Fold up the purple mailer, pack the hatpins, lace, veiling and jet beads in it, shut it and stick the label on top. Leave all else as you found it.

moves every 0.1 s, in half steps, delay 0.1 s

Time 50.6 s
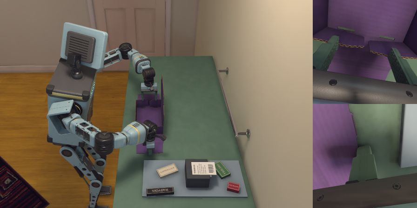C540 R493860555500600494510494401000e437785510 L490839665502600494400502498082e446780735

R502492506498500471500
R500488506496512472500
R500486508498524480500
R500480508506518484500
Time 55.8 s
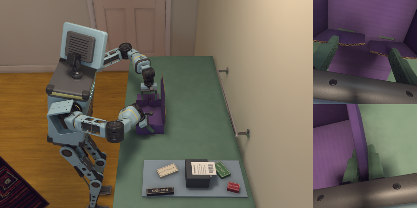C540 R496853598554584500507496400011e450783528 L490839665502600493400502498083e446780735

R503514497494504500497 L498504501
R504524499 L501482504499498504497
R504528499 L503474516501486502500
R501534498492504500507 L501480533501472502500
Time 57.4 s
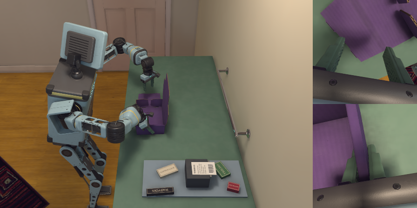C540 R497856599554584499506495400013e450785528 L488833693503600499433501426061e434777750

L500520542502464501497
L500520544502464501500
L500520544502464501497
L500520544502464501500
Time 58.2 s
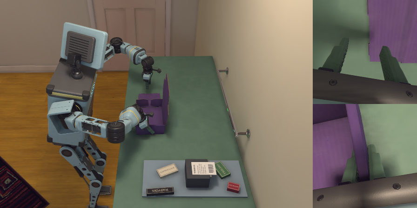C540 R497856599553585499506495400013e450785528 L487842710501600504480504402049e427781757

L502552508502472501497
L502540501502480501500
L502522499502492499497
L502508499500498500500
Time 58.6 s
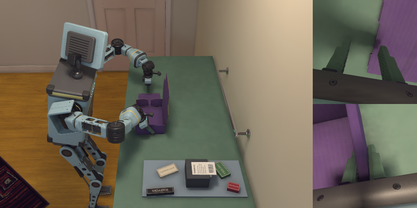C540 R497856599553585499506495400013e450785528 L487852712499600505498505400043e428783757

L502502501500500500497
hold
L502502499500500500497
hold
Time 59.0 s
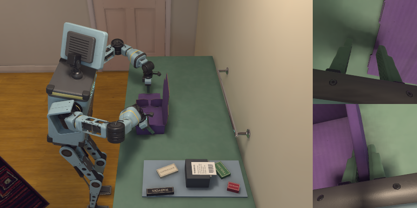C540 R497856599553585499506495400013e450785528 L487852712500600506499506400037e428784757

L504502501500500500497
L504502501
L504502499501500502497
hold
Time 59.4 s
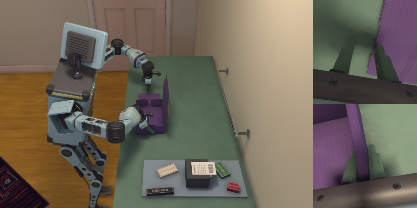C540 R497856599553585499506495400013e450785528 L487852712500600506499506400031e427784757

L502502501500500500497
L502502501
L502502499500500500497
L504502499
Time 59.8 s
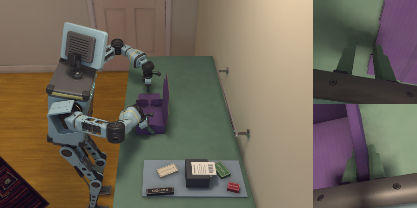C540 R497856599553585499506495400013e451785528 L487852712500600506499506400025e427784757

L504502501500500500497
hold
L502502499501500502497
hold
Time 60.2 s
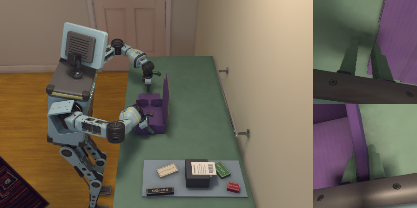C540 R497856599553585499506495400013e451785528 L487852712500600506499506400019e428784757

L504502499498500501497
hold
L502502501500500500497
hold
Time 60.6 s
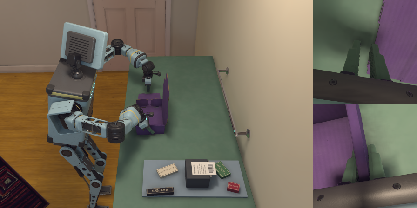C540 R497856599553585499506495400013e451785528 L487852712500600505499505400013e428784757

L502502501500500500497
hold
L504500499500500500497
hold
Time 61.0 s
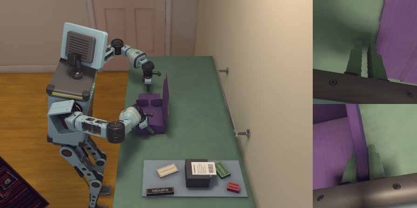C540 R497856599553585499506495400013e451785528 L487852712500600505499505400005e427784757

L504504499501500502495
L507508502
L509512502500502500500
L511514501
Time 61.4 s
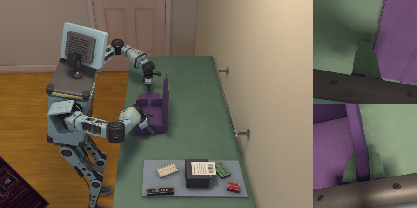C540 R497856599553585499506495400013e451785528 L488853712499600505499505400000e428784757

L511516501
L511514501
L510514499500502500500
L508516498
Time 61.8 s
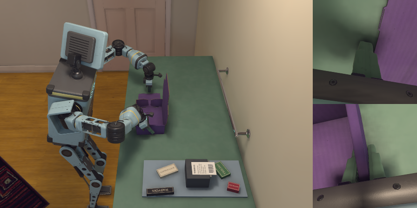C540 R497856599553585499506495400013e451785528 L489855712500600505498505400000e429785756

L505516494
L503510489
L502504487
L504504484
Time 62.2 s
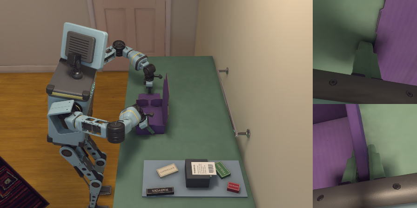C540 R497856599553585499506495400013e450785528 L490857710500600505497505400000e430786755

L504504484
hold
hold
L504500493502502487500e490492507
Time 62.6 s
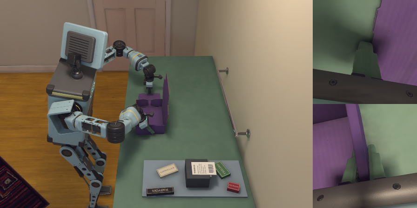C540 R497856599553585499506495400013e450785528 L490857710500600506498506400000e431786755

L502494493505500474500
L502492493505488474500
L500490492503476480500
R503526497 L503480489495482485500
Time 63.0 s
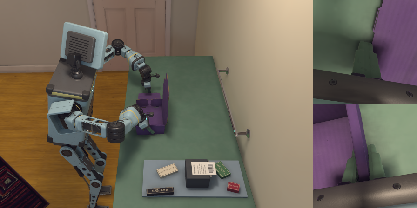C540 R497856599553585499506495400013e450785528 L490856710515598511505511401000e428785757

L504470486490494486500
L507462481486502488500
L510460476484504488500
L512460469478504488500
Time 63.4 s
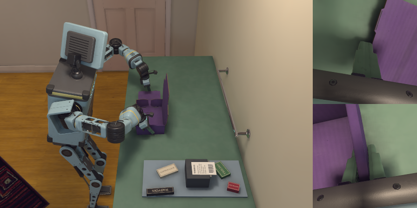C540 R497856598553585499506495400013e450785528 L490849708524597506510504401000e424784760

L512464463473504487500
L511472459469504486500e475502516
L512482455466502485500
L509496453468500482500
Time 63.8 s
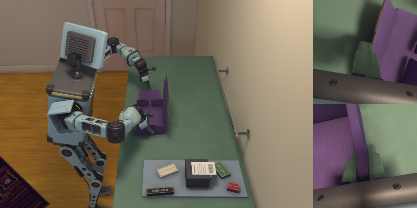C540 R497856598553585498505495400013e450785528 L491842701533594487507484401000e419784763

L508504456471500479500
L506516463477498478500
L503524468485494477500
L501528475496492480500
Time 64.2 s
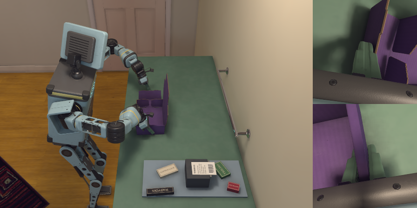C540 R497856598553585498505495400013e450785528 L492844693547584471504465406000e415788766

L500526479504494484500
L501502477
L504476472501500498500
L507462467502500499500
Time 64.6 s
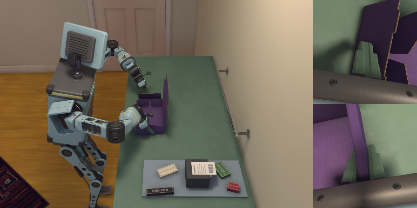C540 R497856598553585498505495400013e450785528 L492845688556579473504465406000e416790766

L506466465502500499540e528476481
L506478477500500500540
L507490494500500500540
L505494490501500502528
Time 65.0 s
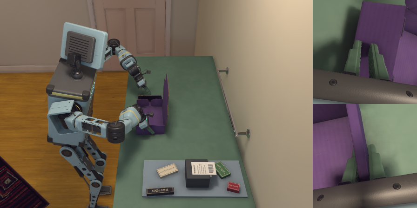C540 R497856598553585498505495400013e450785528 L492839683556579474504466406021e420787763

L507492475
L508494462
L507498460
L506502458
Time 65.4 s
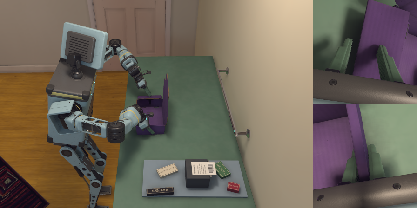C540 R497856598553585498505495400013e450785528 L492837677556579474504466406042e423785760

L508506456
L509512452
L511518453502500501500e541496463
L511522467513500500500e542490458
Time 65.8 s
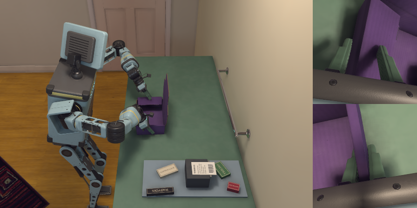C540 R497856598553585498505495400013e450785528 L493838667556579473503466406042e431785754

L512524486523500501500
L512528499528500502500
L512528507530500502500
L511532507528500502500
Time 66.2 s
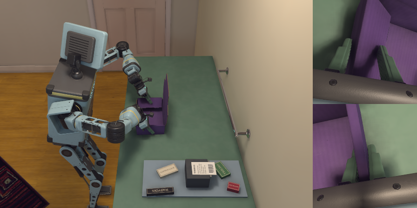C540 R497856598553585498505495400013e450785529 L494842664556582486504481402043e439783746

L514536511526500503500
L512536511524500503500
L507528508520500503500
L502518506513500500500
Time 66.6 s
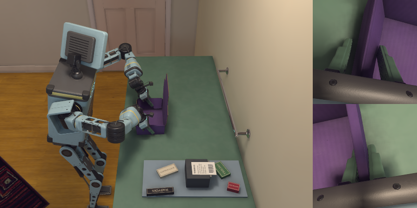C540 R497856598553585498505495400013e450785529 L496848665555584500504498400043e445783738

Le504494493
hold
hold
L506506507507500502460
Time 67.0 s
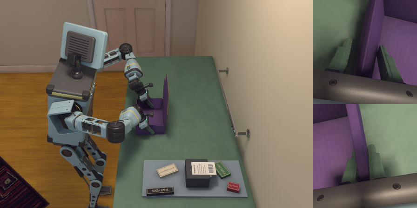C540 R497856598553585498505495400013e450785529 L496850665555583503503502400043e446782736

L507506508511500503460
L508504512509500502465
L506500513
L504502505
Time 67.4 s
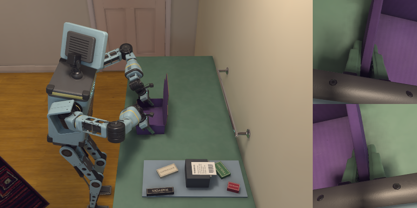C540 R497856599553585498505495400013e451785529 L496850667554584506503505400011e446782735

hold
hold
hold
L504512505508498500507
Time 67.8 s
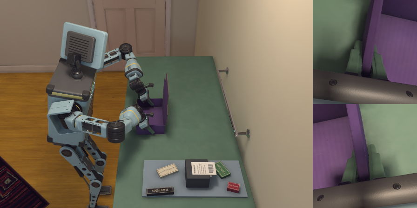C540 R497856599553585498505495400013e451785529 L496850667554584504502503400010e446782737

L504522505
L503530503
L503536503505498503507
L503536503
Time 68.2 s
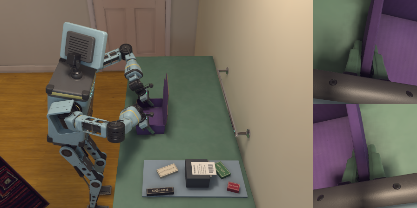C540 R497856599553585498505495400013e451785529 L496852667555583505503504400013e446783736

L503534503
L505532503506500498507
hold
hold
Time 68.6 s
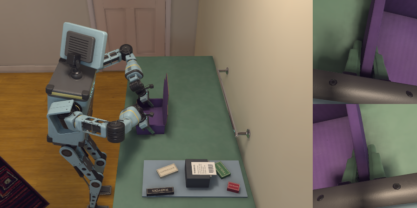C540 R497856599553585498505495400013e451785529 L496853667553584506503505400013e447784735

hold
hold
R503512497496500495514 L505516503503500497513
R502502499 L502506501
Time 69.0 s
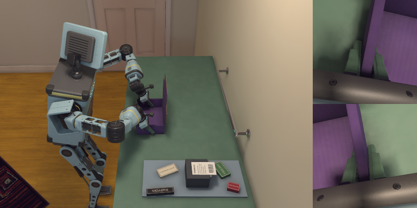C540 R497856599553585498505495400013e451785529 L496853667553585506503506400019e447784735

R502500499 L504502501
R501498502 L502500501
R488482501e496482501 L491484498e499484496
R473460502e493468496 L476464497e494472500
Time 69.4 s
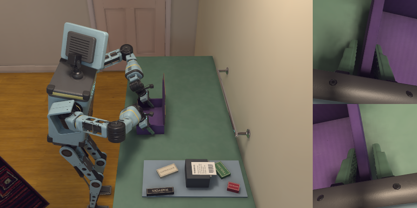C540 R496855599554584497505493400027e451784529 L496852667553584507503507400026e447784735

R457432502e485456490 L460438493e488460503
R444418500e479452485 L450424492e483456507
R448412486501500502500e471448473 L451416502499498504500e474452516
R459418466500500506504e460456456 L460424520497498511503e465460531
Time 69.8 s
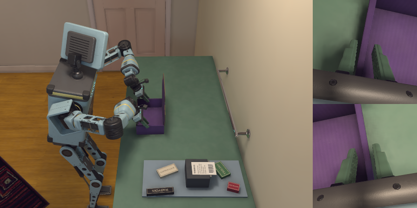C540 R487839599555583497505493400027e448776527 L487838666555583507503507400026e444776737

R481434437500500508500e447474434 L484444551496500520500
R501450412501500510507e434490417 L508466577495500526505
R513472398501500510500 L525484591495498531500
R521488394501500510503 L532492593493498531500
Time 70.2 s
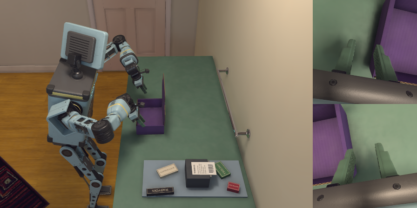C540 R483825584550586498506494400034e437769514 L484827679541591506503505400031e435770747

R524504391501500512500 L532496595493500531500
R524512391501500510503 L531498591494500529503
R524518391499500511500e442528451 L525498572496500522500
R524518391499500511503e449522463 L517500551498500515500
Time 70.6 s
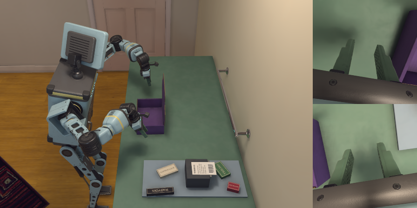C540 R488826561544590499507496400040e422776499 L491825698520598501503500400034e428775755

R524516393501500510500e453522468 L508500527498500509500
R523518393501500510503
R523516393500500508500
R523518393501500510503
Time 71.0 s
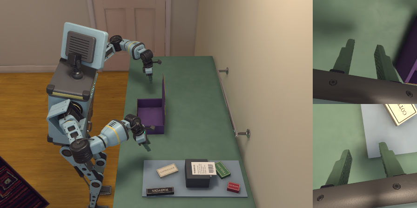C540 R493829538537593500507497400046e412781492 L493824703514599500502499400034e427775756

R524516393501500510500
R523518393499498511504
R523516393498500509500e498502499
R523516393500500508503e509498503
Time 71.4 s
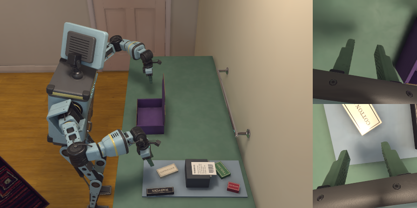C540 R497832515530595501508498400053e408784490 L493825703514599500502500400034e427775756

R523514395501500510500e515496508
R523518395501500510500
R525530403498500509500
R526544417498500507500
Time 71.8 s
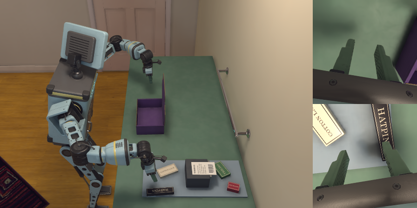C540 R502836492523597502508500400056e412784491 L493824703514599500502500400034e427775756

R519548453499500504500
R514546483501500502503
R506530498
R502512501
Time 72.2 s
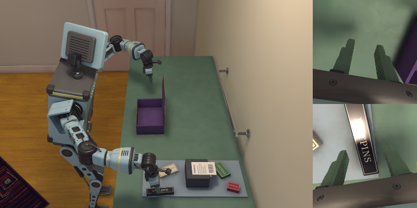C540 R506845483520598502508501400059e419787494 L493825703514599500502500400034e427775756

hold
hold
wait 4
L500498500
hold
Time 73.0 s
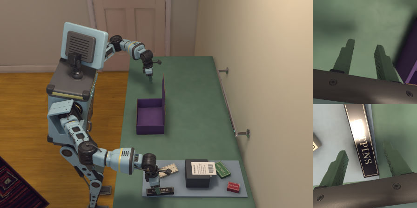C540 R506845483520598502508500400059e419787495 L493825703514599500502500400034e427775756

hold
hold
R505522503500498500500
R511544503500496500500
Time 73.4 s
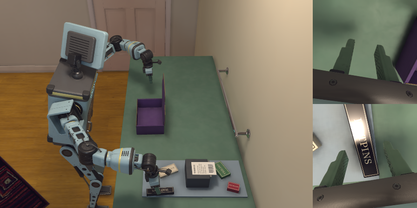C540 R506845483520598502508500400059e419787495 L493824703514599500502500400034e427775755

R514556504 L500502500
R514550504499498498500
R509532503
R502510501500498500500
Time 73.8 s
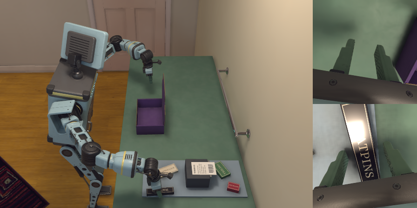C540 R508856484520598502510500401059e422791496 L493825703514599500502500400034e427775756

hold
R500500500500500500468
hold
R500502500
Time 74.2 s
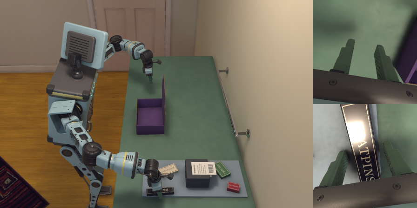C540 R509857484521598503511500401059e422792497 L493824703514599500502500400034e427775756

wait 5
R500502500
hold
R499500498
R498484499
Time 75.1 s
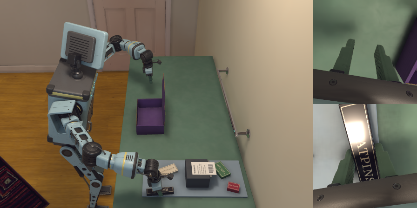C540 R509857484521598502511500401033e422792497 L493825703514599500502500400034e427775756

R493466498e490480495
R487444500
R485432498
R485426498
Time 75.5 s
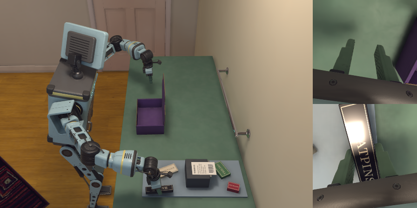C540 R507851484521598502511500401033e420789495 L493825703514599500502500400034e427776756

R485430498
R487444500
R492460500
R496480499
